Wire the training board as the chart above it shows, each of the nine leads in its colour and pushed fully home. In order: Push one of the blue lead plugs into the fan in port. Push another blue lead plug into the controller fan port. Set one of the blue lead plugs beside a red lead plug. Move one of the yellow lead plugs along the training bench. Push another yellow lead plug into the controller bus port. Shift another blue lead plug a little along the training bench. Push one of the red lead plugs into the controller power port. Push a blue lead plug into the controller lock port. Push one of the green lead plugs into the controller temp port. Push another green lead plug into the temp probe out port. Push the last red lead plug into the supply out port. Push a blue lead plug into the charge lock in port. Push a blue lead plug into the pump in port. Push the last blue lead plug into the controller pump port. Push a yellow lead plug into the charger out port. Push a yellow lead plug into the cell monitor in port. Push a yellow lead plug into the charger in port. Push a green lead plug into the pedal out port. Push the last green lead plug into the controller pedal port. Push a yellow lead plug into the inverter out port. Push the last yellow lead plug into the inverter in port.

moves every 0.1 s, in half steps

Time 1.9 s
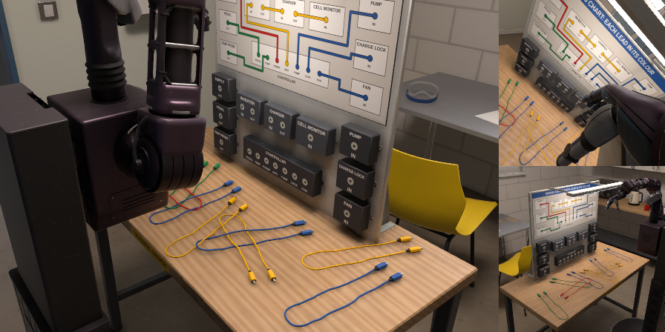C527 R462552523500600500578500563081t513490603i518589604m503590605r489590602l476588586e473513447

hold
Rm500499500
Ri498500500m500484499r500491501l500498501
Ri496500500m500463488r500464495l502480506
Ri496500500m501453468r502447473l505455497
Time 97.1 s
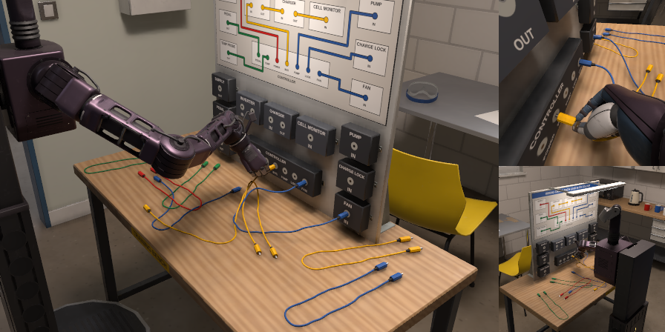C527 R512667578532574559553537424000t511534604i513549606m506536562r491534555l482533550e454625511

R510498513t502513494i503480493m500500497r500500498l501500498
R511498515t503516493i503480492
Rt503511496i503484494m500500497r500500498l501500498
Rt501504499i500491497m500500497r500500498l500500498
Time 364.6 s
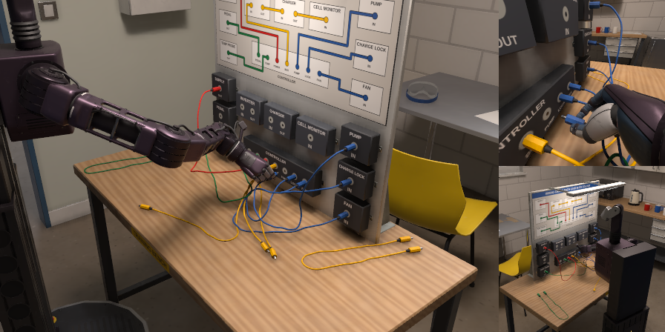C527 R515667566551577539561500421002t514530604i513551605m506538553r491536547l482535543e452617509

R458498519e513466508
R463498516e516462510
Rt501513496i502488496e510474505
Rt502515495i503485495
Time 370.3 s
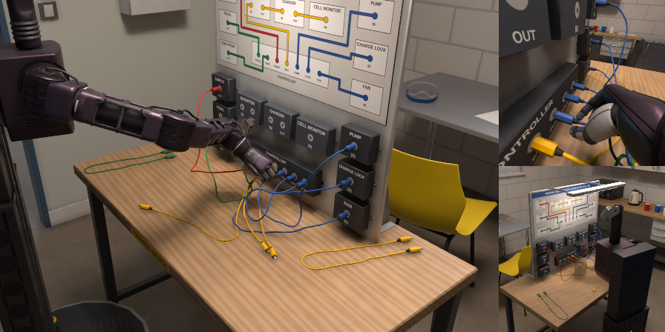C527 R518668568548582533558500418004t512527604i513550606m505537562r491534556l482533550e454611516

Rt500504500i501494500
Rt500504500i500499500
Rt500505500
Rt500506498i501491497r500500499
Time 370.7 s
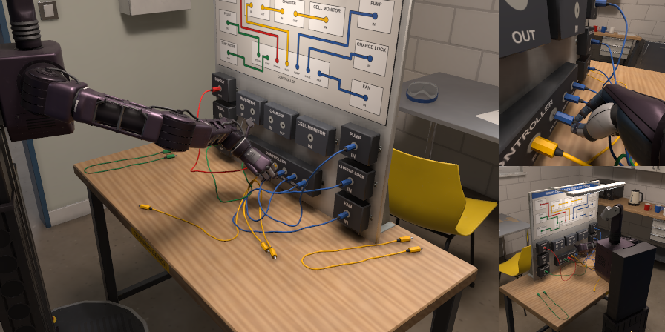C527 R518668568548582533558500418000t512531605i513548606m505537562r491534556l482533550e454611516

Rt502512495i503483494m500500497r500500497l501500498
Rt502518492i504478491
Rl501500498
Rm500500497r500500498l501500498
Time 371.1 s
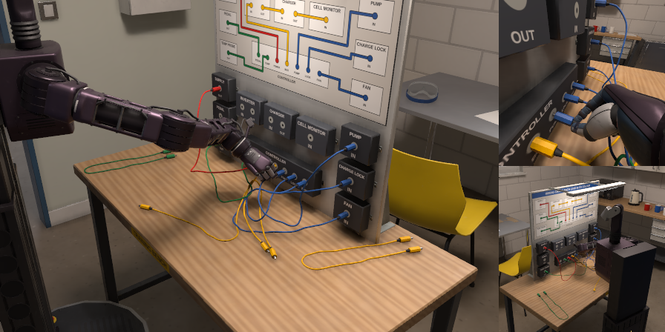C527 R518668568548582533558500418000t513531604i514545606m505537559r491534553l482533548e454611516

Rr500500498
R499498504m500500497r500500498l500500498
R502496508m500500497r500500498l500500498
R505496511
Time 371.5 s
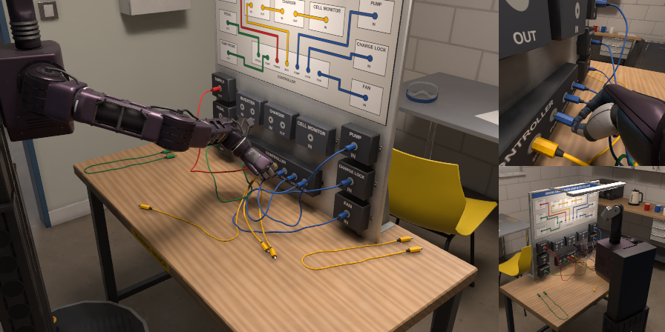C527 R518668568548582533557499418000t511532604i514545606m505537555r492534551l482533545e454611517

R508496512t503518493m500500498r500500498l500500498
R509496516
R510496518m500501498r500501498l500501499
R510498518
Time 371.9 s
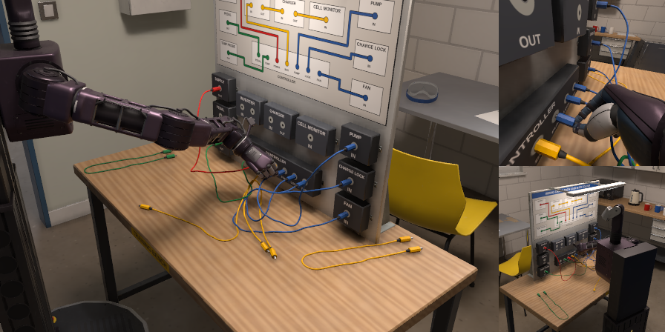C527 R519667569548582532557499418000t510532604i514545606m505538553r492534548l482534544e454611519

hold
hold
R505500511r500501499l500501499
hold
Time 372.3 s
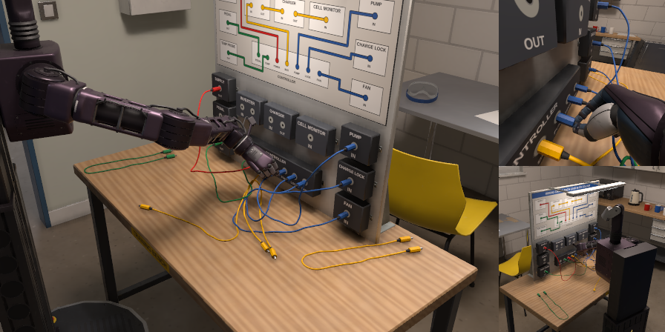C527 R519667570548582532557499418000t510532604i514545606m505538553r492535548l482535543e454611519

hold
hold
R502500508t504516494i503483493
R499500504t503506497i501493497m500500502r500500501l501499503
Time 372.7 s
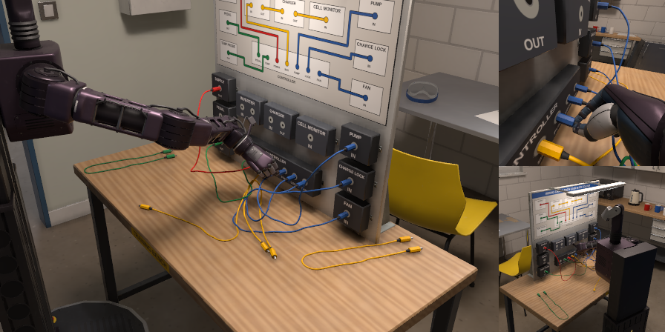C527 R519667570548582533557499418000t510532604i514545606m505538553r492536547l482535543e454611519

R499500503t503493500i500507499m500500505r500499505l501498506
R496500499t503488500i499513499m500497507r500497506l500499504
R476492484505500503500t502487501i499514500m500499507r500499506
R455484464513500507500t500493501i499511500l500500501
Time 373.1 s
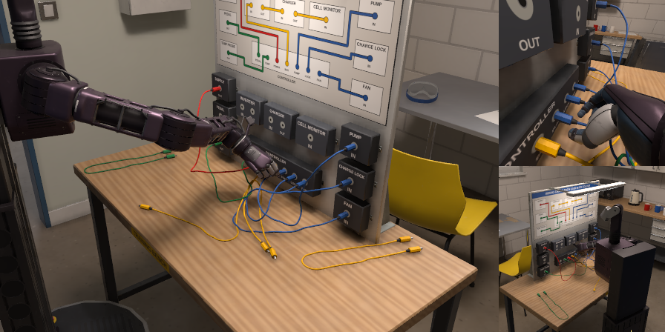C527 R516666568547581535558502418014t513521604i513559605m505536561r492534554l482534547e455611516

R434478443527500519500i500503500m500500502r500500502e493480389
R422476432541500529500i500499500m500500501r500500501l500500501e482472369
R424474430545494536500l500500501
R432476431540486540500l500500501
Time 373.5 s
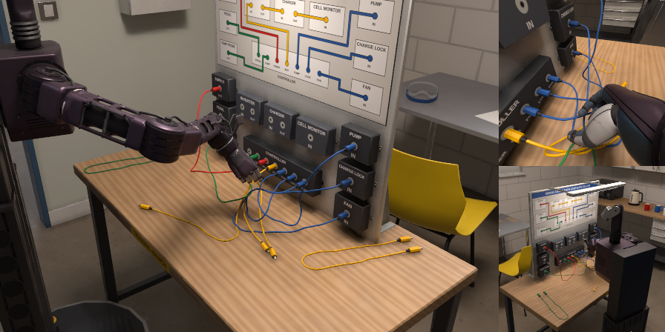C527 R502662556530577556556533424016t513520605i513559605m505536562r492534555l482533549e451606493

R456484438518470538500
R484492448496456533500
R505496461479448526500
R513500467473446521500
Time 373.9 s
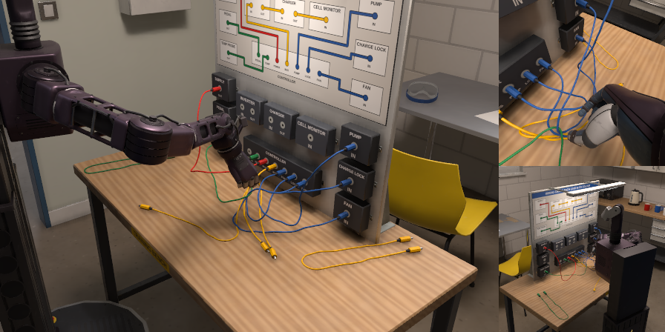C527 R499660546497583556567543440016t512520605i513559605m505536562r492534556l482533549e447601480

R513500469470444518500
R513502467469444516500
R513502467466444513500
R513502467465446509500
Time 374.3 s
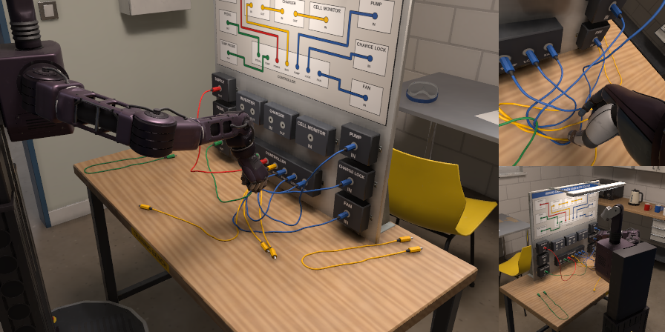C527 R501661538472591531582540459016t512520605i513559605m505536562r492534556l482533549e449598483

R511502469464446507500
R509504470464446505500e514478525
R508504470463446503500e514474525
R509502468463446501500e510476520
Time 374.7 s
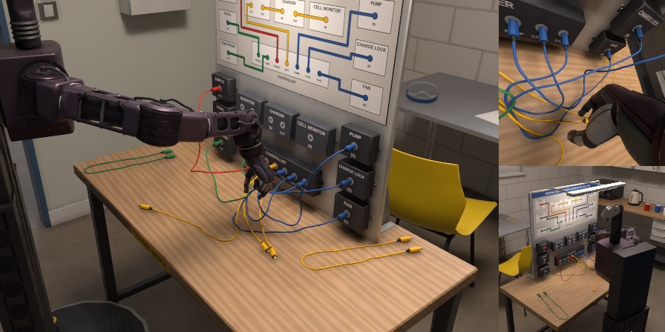C527 R503662531463593496592535482016t512520605i513559605m505536562r492534556l482533549e452595488

R507502469462448499500e510482518
R507504469463448495500e505480509
R505504469464448492500e504480505
R503504468463448490500e499486496
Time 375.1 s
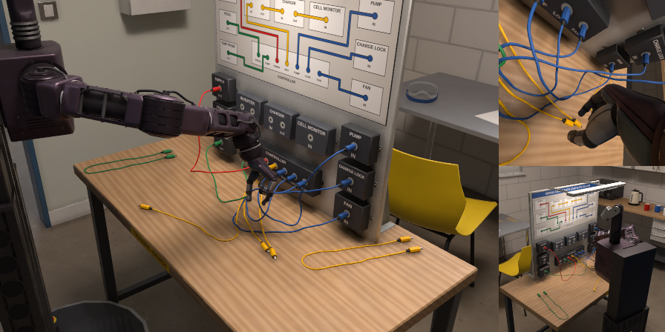C527 R505663523474589462595531508016t512520605i513559605m505536562r492534556l482533549e453591490

R503504468463448489500e497498490
R504510465464450484500
R504530465471454475500
R503552468480462469500
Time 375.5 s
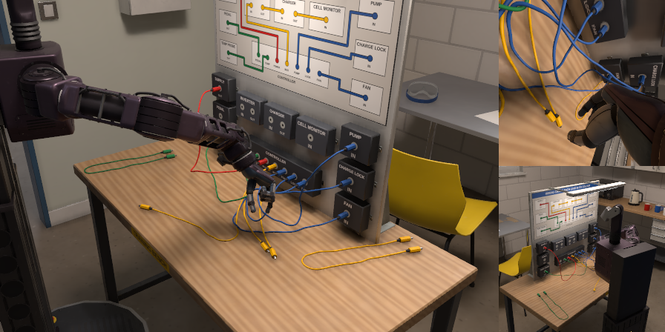C527 R507667515502579438592523532016t512520605i513559605m505536562r492534556l482533549e452592487

R500564479492476469500
R497562490500490473500
R497540499505498484500
hold
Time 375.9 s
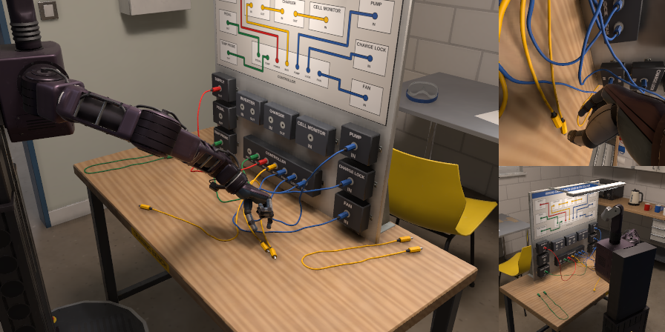C527 R508677513518577439592509539016t512520605i513559605m505536562r492534556l482533549e450599485

R498500501501500497500
hold
hold
hold
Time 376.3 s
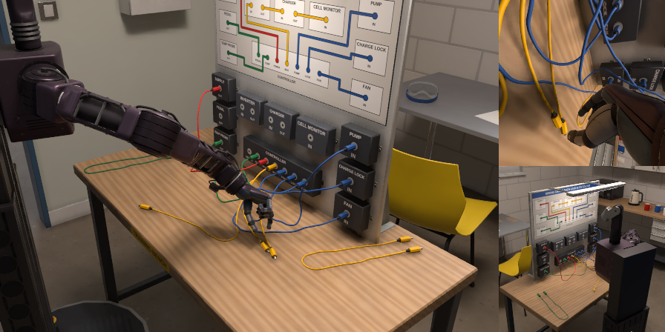C527 R508677513519577439592509539016t512520605i513559605m505536562r492534556l482533549e450600485

R503514495501498496500
R507530487501498491500
R507544481503496489500
R507550481505496488500
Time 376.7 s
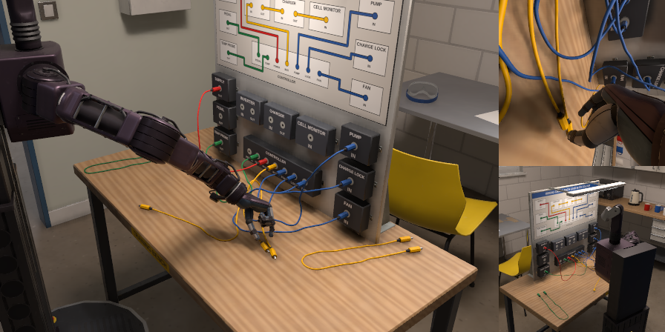C527 R509684511524577440591503541016t512520605i513559605m505536562r492534556l482533549e449603485

R505546484
R503534491
R499516498
R498506501
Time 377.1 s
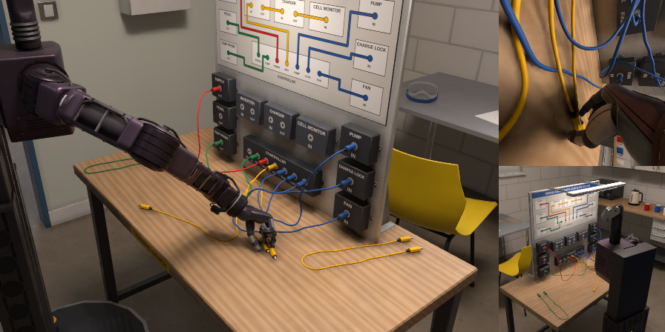C527 R510690509526577441591501542016t512520605i513559605m505536562r492534556l482533549e448608486

hold
hold
hold
Rt500506499i500496500l501499501
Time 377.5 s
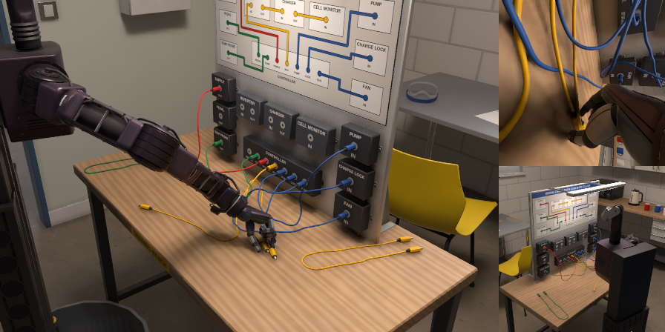C527 R510690509526577441591501542015t512520605i513559605m505536562r492534556l482533549e448608486

R498496501
Rt500506500i500495500
Ri500495500
Rt500498500i500495500
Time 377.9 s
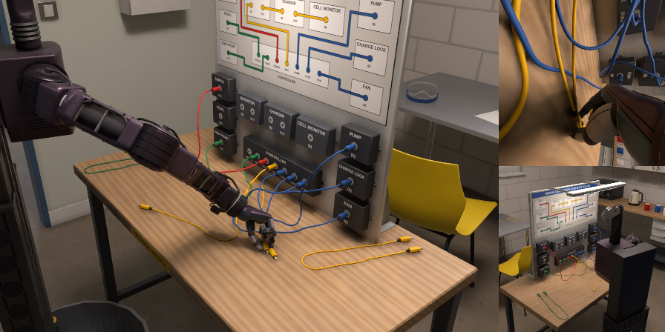C527 R510690509526577441591501542008t512525605i513555606m506537562r492534556l483533550e448608486

Ri500494500
Ri501493500
Ri501493500
Ri501492499
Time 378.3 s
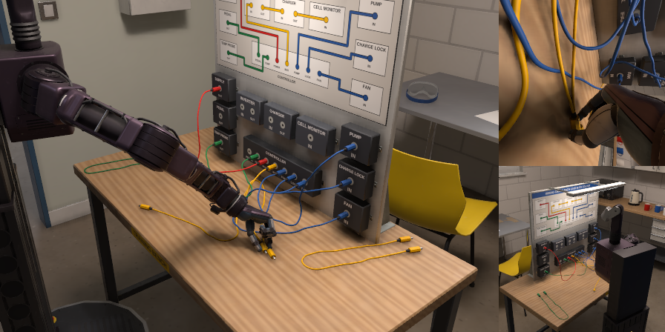C527 R510690509526577441591501542010t512521605i513549607m505537562r492534556l483533550e448608486

Ri501491499
Ri501491498
Rt501508498i502491497
Rt502519495i503483493m500500498r500500498l500500498
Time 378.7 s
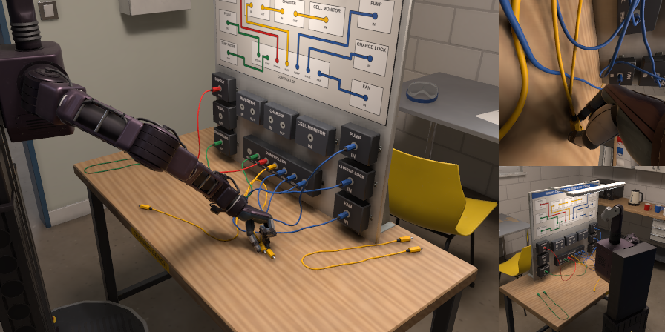C527 R510690509526577441591501542009t512520605i514546606m505537562r492534556l483532550e448608486

Rt503528491i505476488m500500497
Rt503528491i504474487r500500497l501500498
Rt502518494i503484491m500500497l501500498
Rt502512496i502487494r500500498
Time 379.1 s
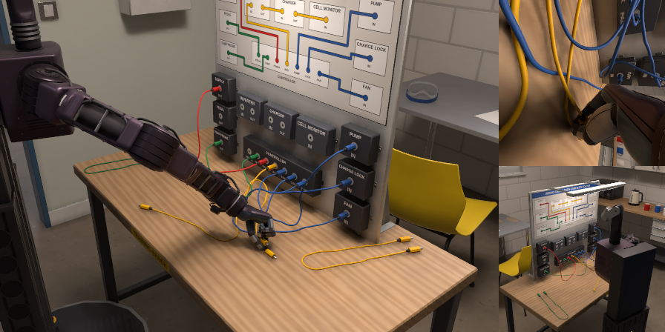C527 R510690509526577441591501542000t512530603i515539604m506537558r492534553l483533547e448608486

Rt502513495i503486493m500500497r500500498l500500498
Rt502514495r500500498l500500498
Rt502515495i503484492m500500497r500500498
Rr500500498l500500498
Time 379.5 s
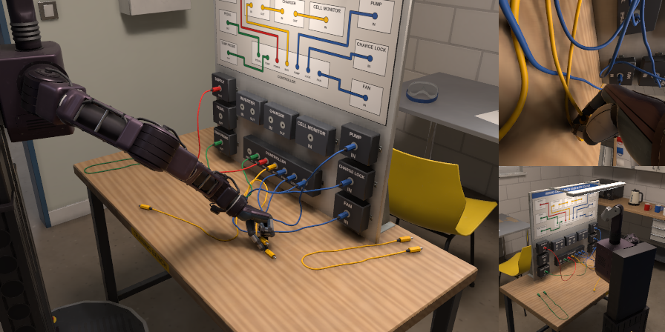C527 R510690509526577441591501542000t512530603i515539604m506537556r492533550l483533545e448608486

Rt502517494i503483491m500500498r500500498l500501498
Rt503519494i504481490m500501498
Rt503519493r500501499
R499498503t503519493i504480489l500501499
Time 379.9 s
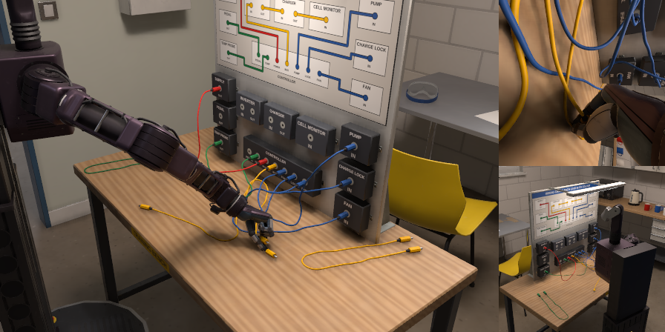C527 R510690509526577441591501542000t512531604i515538604m506538553r492534548l482534543e448608486

R499494503t503520492r499501499
R499490503i504481489r499501499
R498484501t503521491i504480488l500501500
R498476501r500501499
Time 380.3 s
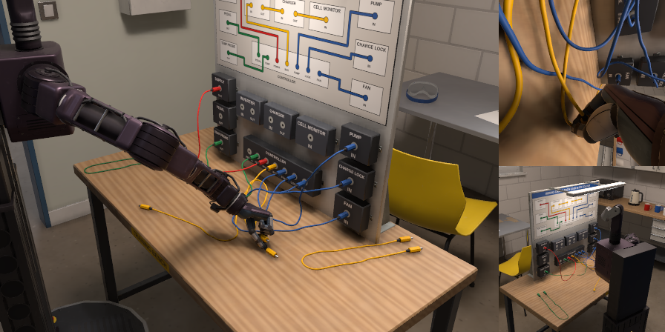C527 R510688509526577441591501542000t512531604i515537604m506538553r491535547l482535543e448607485

R498464501t503522491r500501499
R500466500
R498478501r500501500
Re503492501
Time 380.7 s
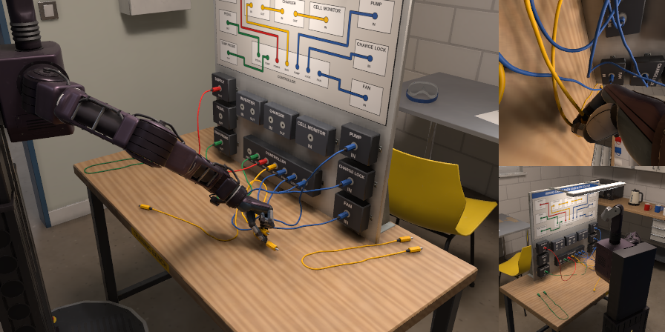C527 R510683509526577441591501542000t512531604i515538604m506538553r492536547l482535543e448604483

hold
hold
hold
hold
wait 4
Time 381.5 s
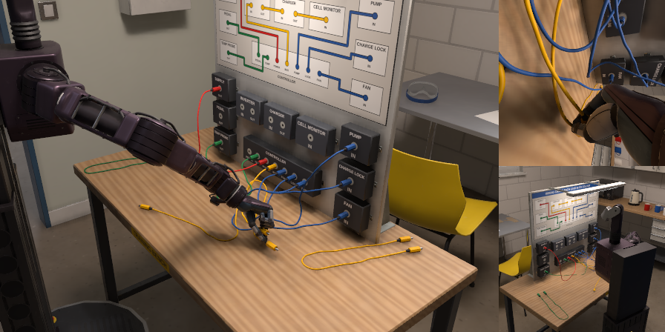C527 R510683509526577441591501541000t512531604i515538604m506538553r492536547l482535543e448603483

hold
hold
hold
hold
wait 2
